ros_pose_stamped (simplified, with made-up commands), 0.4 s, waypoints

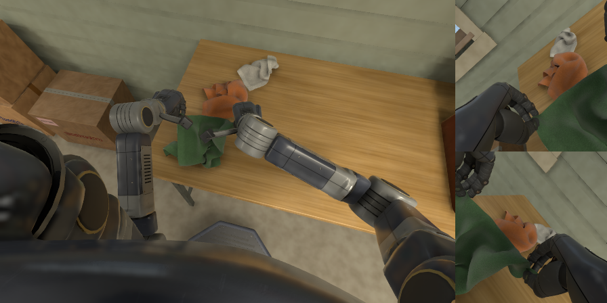R 445 65 939, 16 0 -99, 93 33 15, 2, tips 16 43 122, 21 62 126, 4 58 125, -12 54 122, -27 55 109. L 440 262 938, 17 0 -99, -99 -3 -17, 0, tips 17 -44 122, 21 -60 126, 5 -55 124, -13 -52 121, -27 -54 109. Base. Head 14 64. Camera 92 16 1496, 42 11 -90, 25 -97 0
right_pose: {position: {x: 0.4448, y: 0.0654, z: 0.9387}, orientation: {x: 0.575, y: 0.814, z: 0.046, w: 0.067}}
right_gripper: {position: 0.0024}
right_thumb: {thumb_x: 0.0165, thumb_y: 0.0426, thumb_z: 0.1220}
right_index: {index_x: 0.0212, index_y: 0.0615, index_z: 0.1258}
right_middle: {middle_x: 0.0038, middle_y: 0.0584, middle_z: 0.1249}
right_ring: {ring_x: -0.0125, ring_y: 0.0536, ring_z: 0.1217}
right_little: {little_x: -0.0272, little_y: 0.0552, little_z: 0.1095}
left_pose: {position: {x: 0.4402, y: 0.2619, z: 0.9382}, orientation: {x: -0.715, y: 0.694, z: -0.061, w: 0.059}}
left_gripper: {position: 0.0000}
left_thumb: {thumb_x: 0.0172, thumb_y: -0.0445, thumb_z: 0.1219}
left_index: {index_x: 0.0215, index_y: -0.0599, index_z: 0.1258}
left_middle: {middle_x: 0.0045, middle_y: -0.0549, middle_z: 0.1241}
left_ring: {ring_x: -0.0129, ring_y: -0.0518, ring_z: 0.1215}
left_little: {little_x: -0.0270, little_y: -0.0536, little_z: 0.1094}
base: {forward: 0.0000, left: 0.0000, turn_left: 0.000}
head: {pan: 0.250, tilt: 1.120}

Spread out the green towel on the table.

right_pose: {position: {x: 0.4376, y: 0.0532, z: 0.9987}, orientation: {x: 0.586, y: 0.801, z: 0.072, w: 0.100}}
right_gripper: {position: 0.0000}
right_thumb: {thumb_x: 0.0186, thumb_y: 0.0636, thumb_z: 0.1118}
right_index: {index_x: 0.0202, index_y: 0.0425, index_z: 0.1188}
right_middle: {middle_x: 0.0043, middle_y: 0.0512, middle_z: 0.1215}
right_ring: {ring_x: -0.0125, ring_y: 0.0535, ring_z: 0.1218}
right_little: {little_x: -0.0270, little_y: 0.0561, little_z: 0.1095}
left_pose: {position: {x: 0.4402, y: 0.2619, z: 0.9982}, orientation: {x: -0.694, y: 0.709, z: -0.084, w: 0.092}}
left_thumb: {thumb_x: 0.0184, thumb_y: -0.0652, thumb_z: 0.1116}
left_index: {index_x: 0.0199, index_y: -0.0426, index_z: 0.1192}
left_middle: {middle_x: 0.0041, middle_y: -0.0504, middle_z: 0.1218}
left_ring: {ring_x: -0.0129, ring_y: -0.0524, ring_z: 0.1215}
left_little: {little_x: -0.0271, little_y: -0.0535, little_z: 0.1094}
base: {forward: 0.0000, left: 0.0006, turn_left: 0.000}
